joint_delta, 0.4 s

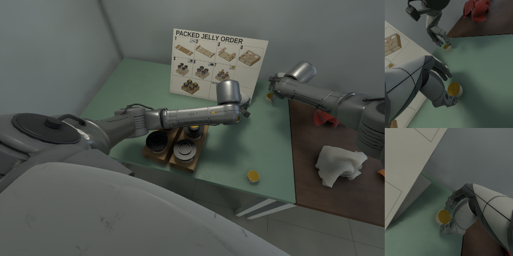R joints 76 17 -99 49 63 -32 55, 842 -32 48, -1 1 -100, 97 25 0, 53, tips 13 16 134, 26 86 135, 7 86 135, -11 43 71. L joints 33 28 -51 105 16 -75 49, 628 76 52, 0 0 -100, -96 26 0, 53, tips 13 -16 134, 26 -85 135, 7 -86 135, -11 -43 72. Torso joints 782. Base. Head 28 57. Camera 119 34 667, 48 26 -84, 47 -88 0

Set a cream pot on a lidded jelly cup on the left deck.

R500500500500501500499500t500500500i500500500m500501500r500500499 L484493493477476530504496t500497500i500504500m500504500r500500500 B500500500
